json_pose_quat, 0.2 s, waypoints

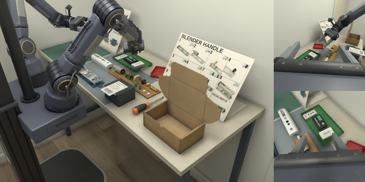R 551 -106 142, 45 60 -67, 81 -58 3, 72. L 458 124 263, 47 -88 -7, -88 -47 -6, 110. Base. Camera -339 -1097 766, 56 61 -56, 72 -69 -3
{"right": {"position": [0.551, -0.106, 0.142], "rotation": [0.176, -0.809, -0.424, -0.368], "gripper": 0.072}, "left": {"position": [0.458, 0.124, 0.263], "rotation": [0.333, 0.618, -0.393, 0.595], "gripper": 0.110}, "base": [0.000, 0.000, 0.000]}

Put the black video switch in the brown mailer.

{"right": {"position": [0.585, -0.071, 0.125], "rotation": [0.190, -0.784, -0.492, -0.327]}, "left": {"position": [0.457, 0.124, 0.263], "rotation": [0.333, 0.617, -0.393, 0.595]}}
